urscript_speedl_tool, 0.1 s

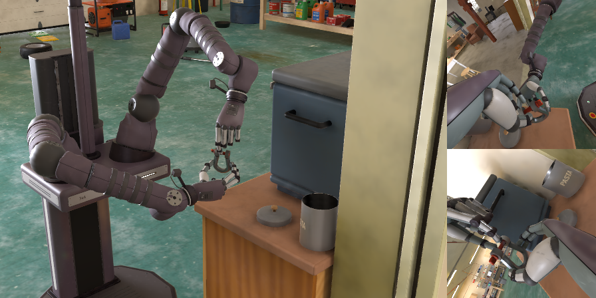R -3 762 1721, 30 -24 93, 95 10 -28, 49, tips 15 9 140, 24 72 140, 6 74 140, -9 36 58, -23 36 52. L 0 697 1711, -7 99 13, 30 -11 95, 11, tips 16 -22 140, 15 -62 141, 6 -35 79, -9 -32 70, -22 -32 62. Camera 912, 0 38 93, 100 0 0

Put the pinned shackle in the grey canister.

speedl(in_tool([0.000, 0.000, 0.000, 0.00, 0.00, 0.00]), a=5) # right
rq_move(179) # right
set_thumb([0.000, 0.000, 0.000]) # right
set_index([0.000, 0.000, 0.000]) # right
set_middle([0.000, 0.000, 0.000]) # right
set_ring([0.000, 0.000, 0.000]) # right
set_little([0.000, 0.000, 0.000]) # right
speedl(in_tool([-0.001, 0.001, 0.030, 0.00, 0.00, 0.00]), a=5) # left
rq_move(231) # left
set_thumb([0.000, 0.000, 0.000]) # left
set_index([0.000, 0.000, 0.000]) # left
set_middle([0.000, 0.000, 0.000]) # left
set_ring([0.000, 0.000, 0.000]) # left
set_little([0.000, 0.000, 0.000]) # left
